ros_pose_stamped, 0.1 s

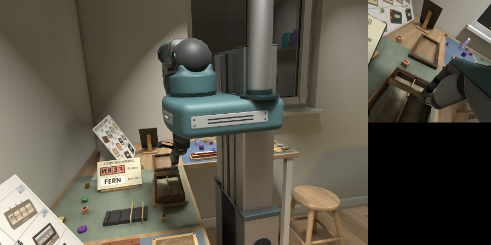R 103 -292 73, 21 -4 -98, -22 -98 -1, 0, tips 16 38 125, 17 50 125, 6 45 63. Base. Camera 212 660 503, -17 -96 -21, -98 19 -5
pose: {position: {x: 0.1027, y: -0.2922, z: 0.0733}, orientation: {x: 0.989, y: -0.108, z: 0.106, w: 0.008}}
gripper: {position: 0.0000}
thumb: {thumb_x: 0.0161, thumb_y: 0.0375, thumb_z: 0.1246}
index: {index_x: 0.0170, index_y: 0.0502, index_z: 0.1252}
middle: {middle_x: 0.0065, middle_y: 0.0447, middle_z: 0.0626}
base: {forward: 0.0000, left: 0.0000, turn_left: 0.000}

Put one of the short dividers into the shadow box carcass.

pose: {position: {x: 0.1057, y: -0.2916, z: 0.0652}, orientation: {x: 0.989, y: -0.102, z: 0.106, w: 0.004}}
thumb: {thumb_x: 0.0177, thumb_y: 0.0503, thumb_z: 0.1206}
index: {index_x: 0.0178, index_y: 0.0450, index_z: 0.1231}
middle: {middle_x: 0.0065, middle_y: 0.0448, middle_z: 0.0627}
